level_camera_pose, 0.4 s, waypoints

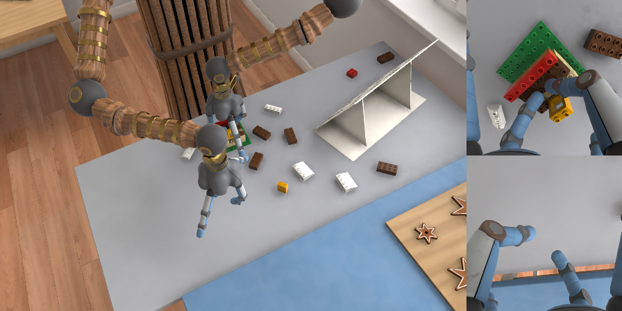R -129 1075 629, 0 100 0, 89 0 -46, 41, tips 0 -31 179, 144 0 159, 0 30 178, -146 0 158. L -126 1132 950, 1 100 0, 93 -1 36, 10, tips 0 15 173, 136 0 166, 0 -15 173, -138 0 163. Base. Camera 1197, -8 81 59, 100 9 0
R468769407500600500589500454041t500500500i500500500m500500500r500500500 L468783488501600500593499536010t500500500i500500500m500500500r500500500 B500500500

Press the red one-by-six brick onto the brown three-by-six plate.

R468768407i503500498 L469778488500600500593500536009t500502501i494500504m500501500r512500508
